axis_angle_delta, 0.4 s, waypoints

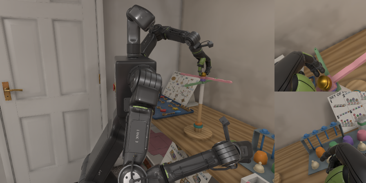R 398 -255 971, 19 85 -49, 98 -19 4, 47, tips 15 4 125, 16 89 126, 6 43 74, -10 40 66, -21 39 60. L 459 158 1200, 1 -1 -100, -89 -46 0, 38, tips 15 -20 124, 24 -74 125, 7 -73 125, -10 -40 66, -21 -39 59. Base. Camera -79 -857 1383, 13 95 -27, 99 -14 0

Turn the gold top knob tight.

right position: 0.0 0.0 0.0; rotation: 0.00 -1.00 0.08 0.1; gripper: 4.7; thumb: 0.0 0.0 0.0; index: 0.0 0.0 0.0; middle: 0.0 0.0 0.0; ring: 0.0 0.0 -0.1; little: 0.0 0.0 0.0
left position: 0.0 0.0 0.0; rotation: 0.02 0.02 1.00 15.0; gripper: 3.9; thumb: 0.0 0.1 0.0; index: 0.0 0.0 0.0; middle: 0.0 0.0 0.0; ring: 0.0 0.0 0.0; little: 0.1 0.0 -0.1
base: 0.0 0.0 0.0
